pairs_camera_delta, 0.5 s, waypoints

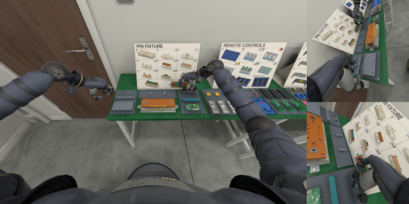R 212 -97 687, 0 62 79, -72 -55 43, 36, tips 15 21 125, 23 72 125, 6 72 125, -10 40 66, -22 39 60. L -262 -29 559, 0 61 79, -81 46 -35, 11, tips 18 -28 106, 17 -66 108, 7 -43 74, -10 -40 66, -21 -39 59. Base. Head 0 52. Camera 1347, 0 -62 -79

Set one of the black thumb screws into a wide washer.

R: position x=+0 y=+0 z=+1 grip=-12 thumb thumb_x=+0 thumb_y=+7 thumb_z=+0 index index_x=+0 index_y=-5 index_z=+0 middle middle_x=+0 middle_y=-4 middle_z=+0 ring ring_x=+0 ring_y=+0 ring_z=+0 little little_x=+1 little_y=+1 little_z=-1 | L: grip=+1 thumb thumb_x=+0 thumb_y=+0 thumb_z=+0 index index_x=+0 index_y=+0 index_z=+0 middle middle_x=+0 middle_y=+0 middle_z=+0 ring ring_x=+0 ring_y=+0 ring_z=+0 little little_x=+0 little_y=+0 little_z=+0 | base forward=+0 left=+0 turn_left=+0.0 | head pan=-0.1 tilt=+0.0
